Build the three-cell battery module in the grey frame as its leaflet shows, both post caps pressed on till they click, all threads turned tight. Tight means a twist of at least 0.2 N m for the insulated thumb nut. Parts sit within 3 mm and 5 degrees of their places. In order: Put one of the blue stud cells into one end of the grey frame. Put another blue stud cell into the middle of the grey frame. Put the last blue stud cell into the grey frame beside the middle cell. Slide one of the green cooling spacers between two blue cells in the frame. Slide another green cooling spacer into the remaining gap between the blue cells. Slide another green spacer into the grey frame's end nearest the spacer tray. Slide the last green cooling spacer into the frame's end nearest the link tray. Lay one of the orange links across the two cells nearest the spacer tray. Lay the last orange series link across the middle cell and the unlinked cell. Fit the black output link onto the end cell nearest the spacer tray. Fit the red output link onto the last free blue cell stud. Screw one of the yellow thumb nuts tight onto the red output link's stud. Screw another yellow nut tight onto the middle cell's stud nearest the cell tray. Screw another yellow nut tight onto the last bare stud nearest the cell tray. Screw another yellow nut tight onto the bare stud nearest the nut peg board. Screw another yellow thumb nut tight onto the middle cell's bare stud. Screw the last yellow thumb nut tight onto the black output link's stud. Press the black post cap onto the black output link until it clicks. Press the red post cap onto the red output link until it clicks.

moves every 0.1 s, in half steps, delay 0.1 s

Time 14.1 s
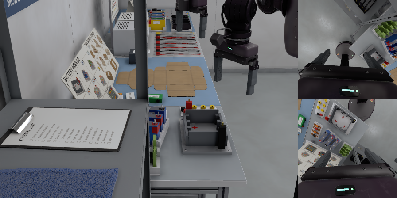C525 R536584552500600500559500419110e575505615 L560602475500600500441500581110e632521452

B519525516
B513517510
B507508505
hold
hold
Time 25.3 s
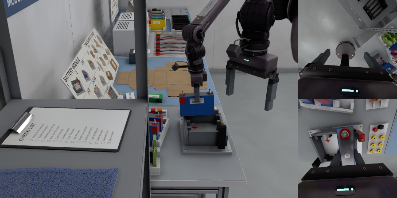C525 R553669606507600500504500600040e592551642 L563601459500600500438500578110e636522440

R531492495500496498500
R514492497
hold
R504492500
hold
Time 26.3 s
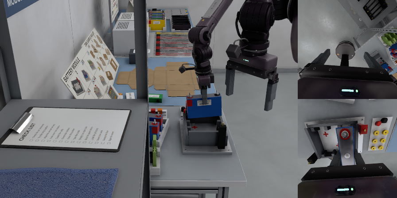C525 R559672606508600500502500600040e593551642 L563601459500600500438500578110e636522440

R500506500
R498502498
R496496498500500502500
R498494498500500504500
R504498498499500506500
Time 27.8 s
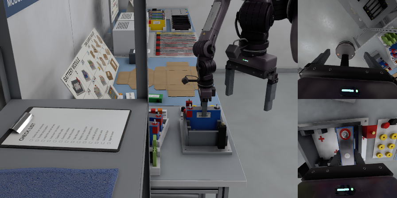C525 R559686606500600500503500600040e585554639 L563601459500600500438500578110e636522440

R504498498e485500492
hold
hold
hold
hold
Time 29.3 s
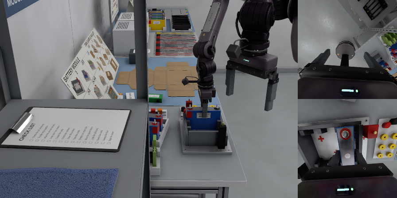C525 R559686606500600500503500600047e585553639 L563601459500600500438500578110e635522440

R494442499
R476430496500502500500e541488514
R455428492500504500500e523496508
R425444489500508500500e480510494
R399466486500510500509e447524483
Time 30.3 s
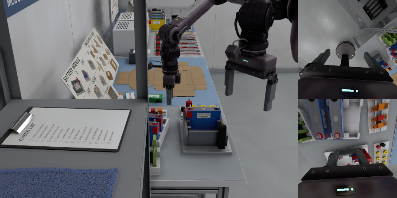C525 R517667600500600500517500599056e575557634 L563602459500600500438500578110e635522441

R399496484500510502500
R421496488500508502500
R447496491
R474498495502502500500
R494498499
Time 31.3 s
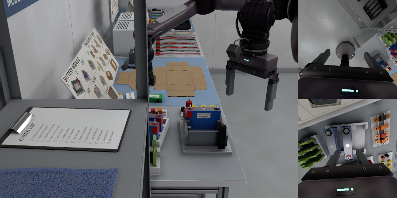C525 R494667596500600500524500597056e558564619 L563601459500600500438500578110e636521440

R502502502
R502508504
R504524502
R504542500
R502558500
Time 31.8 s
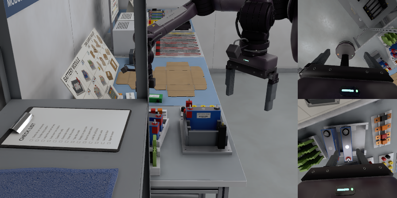C525 R494673597500600500524500597056e556566617 L563601459500600500438500578110e636521440

R502564498
R504560498
R504548500
R504528500e486516477
R504510498e490506483
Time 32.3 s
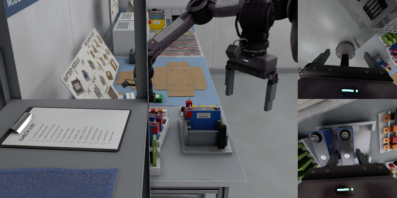C525 R494688597500600500524500597056e553572611 L563601459500600500438500578110e636521440

R502500500
hold
hold
R504498498500500500474
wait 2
R504498500
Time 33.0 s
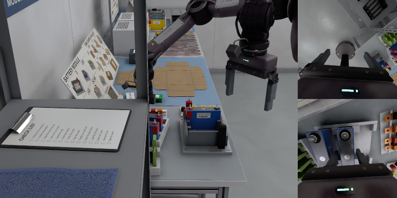C525 R494689597500600500524500597056e553572610 L563601459500600500438500578110e636521440

hold
hold
hold
hold
R504492500
R504480500
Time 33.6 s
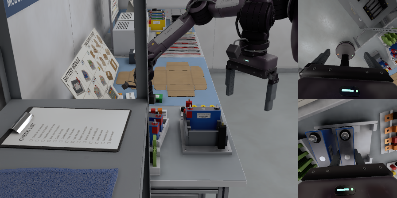C525 R494689597500600500524500597040e553572610 L563601459500600500438500578110e636521440

R504454500
R504428498
R518416496
R539414494500498500500
R569436493498494498500
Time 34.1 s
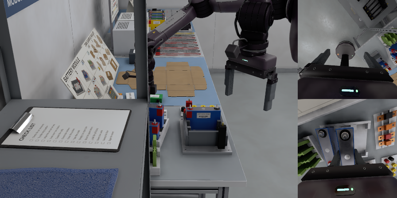C525 R496675597500600500524500597040e556566616 L563601459500600500438500578110e636521440

R595462491498490496500
R617482491499488494500
R628490488499488494500
R634492487499488494500
R634492487499488494500e547486531
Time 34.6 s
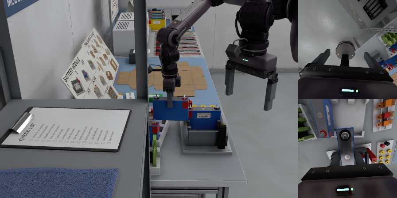C525 R525669594504600500514500599040e571558631 L563601459500600500438500578110e636521440

R630492489499488494500
R616492487499488494500
R593492493501490494500
R563492494
R532492497500498498500
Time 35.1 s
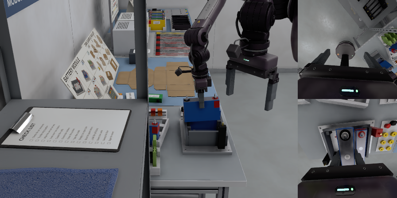C525 R556669592508600500504500600040e584552639 L563601459500600500438500578110e635521440

R514494499
hold
hold
hold
hold
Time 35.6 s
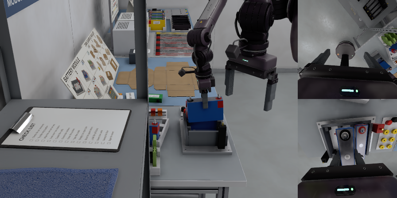C525 R557669592509600500503500600040e584552639 L563601459500600500438500578110e635521440

R504500498
R504508500498500498500
R504512500
R502512498
R500508500
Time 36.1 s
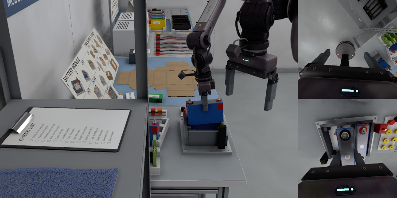C525 R558673592510600499503501600040e582553638 L563601459500600500438500578110e635521440

R498502500
R498498500
R500496500502500502500
R502498498501500506500
R506502499499500510500
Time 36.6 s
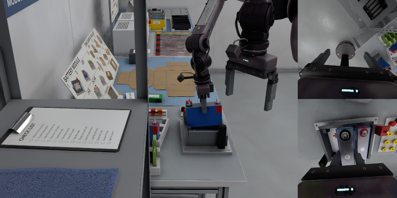C525 R556675592508600500503500600040e580554637 L563601459500600500438500578110e636521440

R510504499499500510500
R510506499499500510500
R508510499
R508516499
R506522499
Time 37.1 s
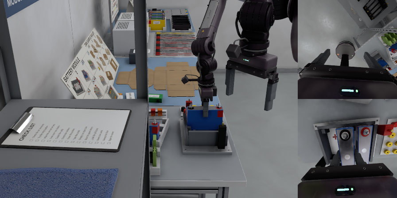C525 R558680592501600499503501600040e580553637 L563601459500600500438500578110e635521440

R506524499
R506518499
R506510499
R504502498
R504498498
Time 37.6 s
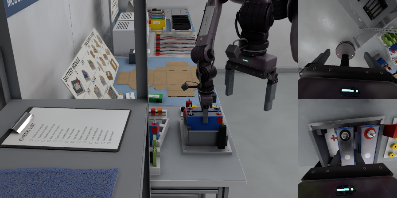C525 R558687592501600500503500600040e575557634 L563601459500600500438500578110e636521440

hold
hold
hold
R504502498500500500510
R504502498500500500507
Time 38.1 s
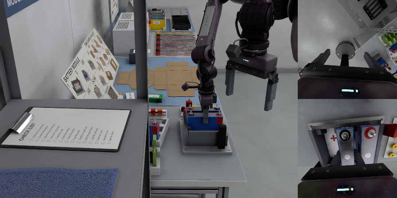C525 R558687592501600500503500600040e574557634 L563601459500600500438500578110e635521440

hold
hold
hold
hold
R504498502
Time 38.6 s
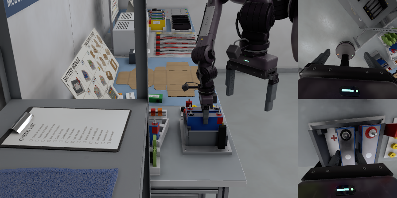C525 R558687591501600500503500600047e574557633 L563601459500600500438500578110e635521440

R504490502
R502470502e523492514
R502442500e540482522
R494426497e544480522
R478422496500502500500e535486515
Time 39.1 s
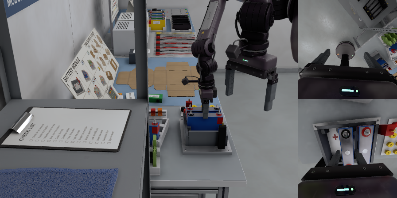C525 R557676592500600500503500600047e582553638 L563601459500600500438500578110e635521440

R447436491500506500500e506502503
R413462485500508500500e469520487
R386484479500510500509
R372494475500512500500
R370498475502512500500
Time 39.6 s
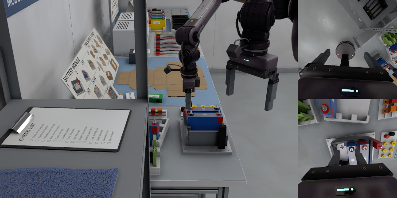C525 R535667588500600499510501599047e578556636 L563601459500600500438500578110e635521441

R372496475502512500500
R374496476500512502500
R378496478500510502500
R395496482502508502500
R421498486502508502500
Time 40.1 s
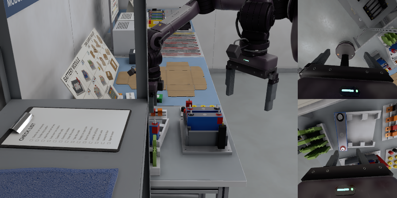C525 R497667581501600500522500598056e555565615 L563601459500600500438500578110e636521440

R450498493
R480496498500502502500
hold
hold
R504498500
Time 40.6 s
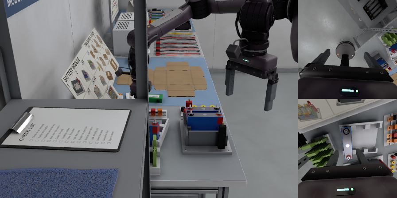C525 R490667580500600500524500597056e551567609 L563601459500600500438500578110e636521440

hold
hold
hold
R502502500
R502508500
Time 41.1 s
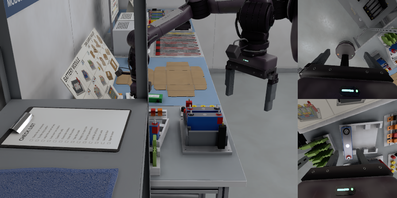C525 R490667580500600500524500597056e551567609 L563601459500600500438500578110e636521440

R504524500
R504542498
R504558498
R504564498
R504560500
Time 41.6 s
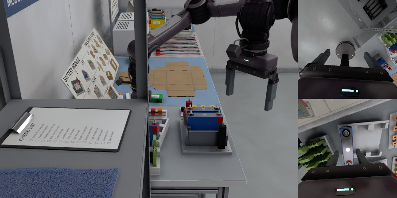C525 R490681580500600500524500597056e549572604 L563601459500600500438500578110e636521440

R504548500e489522467
R504528500
R502510498
R504502500
hold
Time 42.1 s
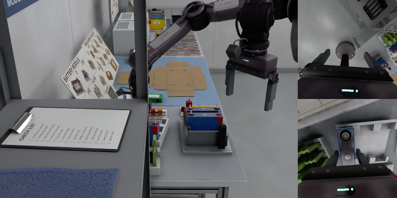C525 R489688580500600500524500597056e548575600 L563601459500600500438500578110e636521440

R504498500502500500474
hold
hold
hold
hold
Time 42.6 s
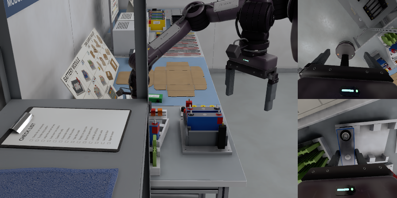C525 R490689580500600501524499597040e548576600 L563601459500600500438500578110e636521440

hold
hold
hold
R504492498
R504482498
R504458498
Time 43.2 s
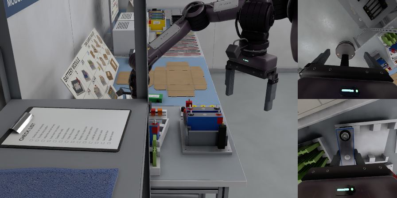C525 R490688580500600501524499597040e548575600 L563602459500600500438500578110e636521440

R504428500498502502500
R514396499498512502500
R526382499500526500500
R544386498498548498500
R560400498498568498500
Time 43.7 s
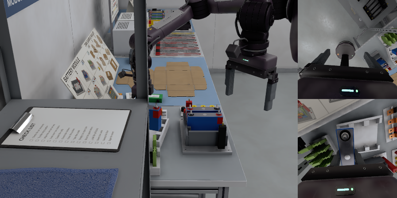C525 R493667580500600500538500592040e552567610 L563601459500600500438500578110e636521440

R573424497498584498500
R581448494496594498500
R587470496498598498500
R585484494498598498500
R585490494496598498500
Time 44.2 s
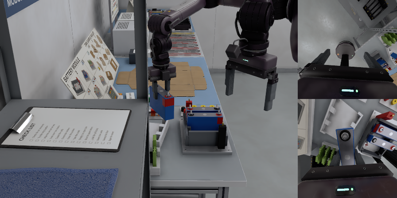C525 R513653579500600498595500531040e564560626 L563601459500600500438500578110e636521440

R583492494496598500500e541490532
R585492496496598500500e543494530
R585492496496598500500e544492526
R585492496496598502500e544488524
R585494498498598502500e536494518
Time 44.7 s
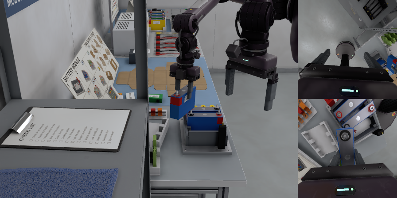C525 R538653578496600496574500432040e581555637 L563601459500600500438500578110e636521440

R581500498498596502500e529496513
R579512498498592502500e517498508
R566534498498576502500
R550552499498558500500
R530552501500534500500
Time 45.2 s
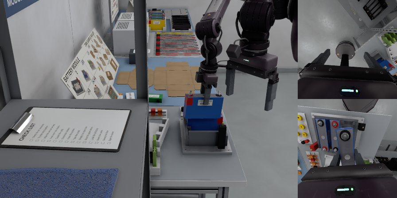C525 R556662578492600499504500400040e584555639 L563601459500600500438500578110e635521440

R516542502500514500500
R508520499500504500500
R506500499
R506492499
hold
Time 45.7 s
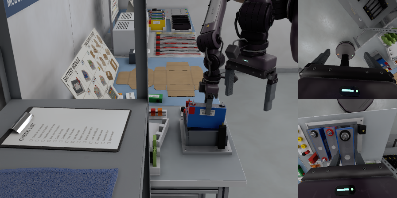C525 R558669578492600500497500400040e580556637 L563601459500600500438500578110e635521440

hold
hold
hold
hold
R504500500500500502500
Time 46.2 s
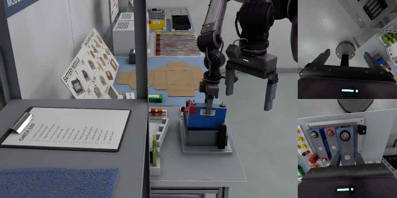C525 R558669578492600500497500400040e580556637 L563601459500600500438500578110e635521440

R504508500
R504512500500502502500
R502512500
R508508499
R510500499
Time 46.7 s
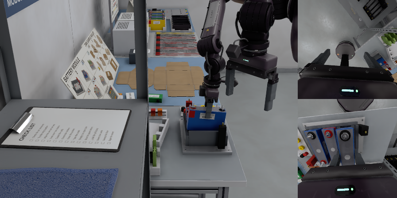C525 R558674578491600500496500400040e577557635 L563601459500600500438500578110e635521440

R510496499
R508496499500500498500
R506500501501500494500
R500502500501500492500
R498504498499500490500
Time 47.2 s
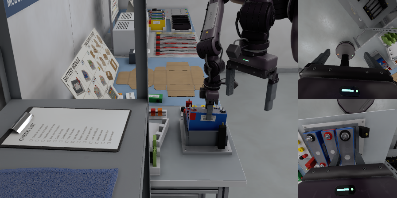C525 R559676578495600500496500400040e575558634 L563601459500600500438500578110e635521440

R498506500499500492500
R500510500
R502516500
R502522500
R502524500
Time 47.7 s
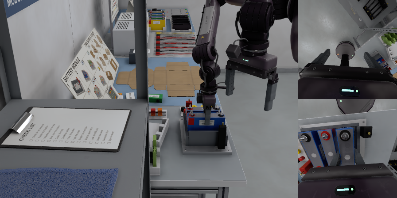C525 R558682578499600500496500400040e571559632 L563601459500600500438500578110e636521440

R502518500500500500500
R502510498
R502502500
R502496498
R504496498
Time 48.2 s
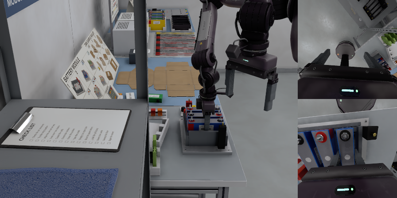C525 R557687578499600500496500400040e567562628 L563601459500600500438500578110e636521440

hold
hold
R504502500500500500510
R504502500500500500507
hold
hold
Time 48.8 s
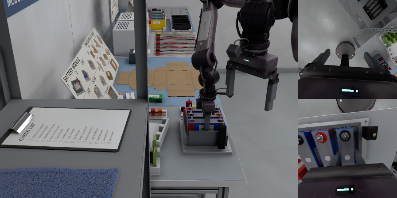C525 R558687578499600500497500400048e567562628 L563601459500600500438500578110e635521440

R502500500
R502494500
R502484500
R502460500
R502436498500498500500
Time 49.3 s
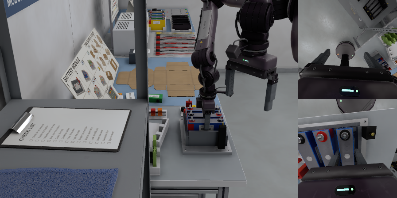C525 R557685578500600500497500400047e568561629 L563601459500600500438500578110e635521441

R491426493500488500500
R476428482500476500500
R449448463500456500500
R423470446502434500481
R404488434502418500500
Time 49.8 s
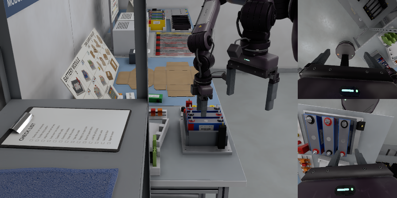C525 R549668572499600499523499403047e572558632 L563601459500600500438500578110e635521440

R397496428500412500500
R395496425500410500500e424520416
R397496428500408500500e430510411
R400494430500412502500e437508403
R412498437502418502500e449508405
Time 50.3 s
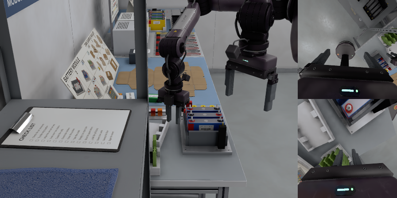C525 R519667552501600499589499454028e553564612 L563601459500600500438500578110e635521440

R429498449500436502500e462504418
R451498465500456502500
R475498484500476502500
R494498495500490502500
hold
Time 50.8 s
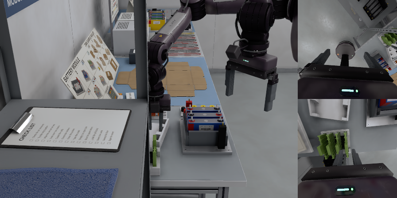C525 R504667541501600500600499497028e544565595 L563602459500600500438500578110e635521440

hold
hold
hold
R501504494500502500500
R499512490
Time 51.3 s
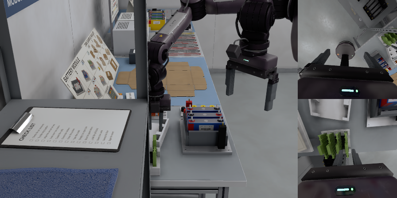C525 R504668541500600500600500497028e544565594 L563601459500600500438500578110e635521440

R499526492
R500540496
R504548500
R504546500
R504532500500502502500
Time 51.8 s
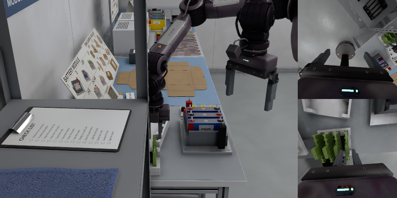C525 R503679540501600500600499497028e543570589 L563601459500600500438500578110e635521440

R504514498
hold
R502498500
R502498500500500500479
hold
R504500500
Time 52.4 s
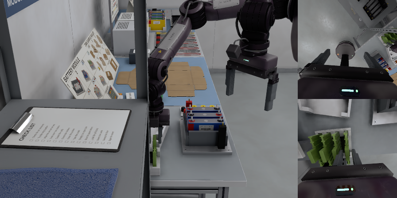C525 R503681540500600500600500496028e543571588 L563601459500600500438500578110e635521440

hold
hold
hold
hold
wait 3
R502492500
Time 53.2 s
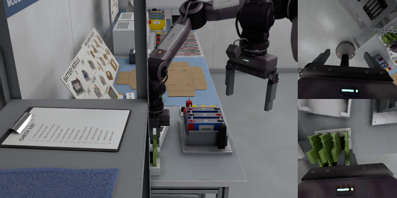C525 R503682540500600500600500496012e543571588 L563601459500600500438500578110e635521440

R504482500
R504462500
R506440501500498500500
R513416507500492500500
R526402519500482500500
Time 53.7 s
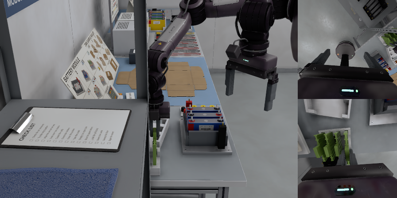C525 R504672540500600500600500498012e544568592 L563601459500600500438500578110e636521440

R547400537500464500500
R569406555500444500500
R586428569500430498500
R597452578502422498500
R601474580502420498500
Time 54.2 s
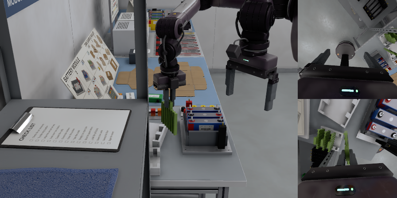C525 R523647556499600500586501551012e557559619 L563601459500600500438500578110e635521440

R601490580500420498500
R601498580500418498500e595512578 Le493502507
R599500578500420500500e600506570
R592506569500428500500e595484554 Le495504506
R580514564500436498500e583464536
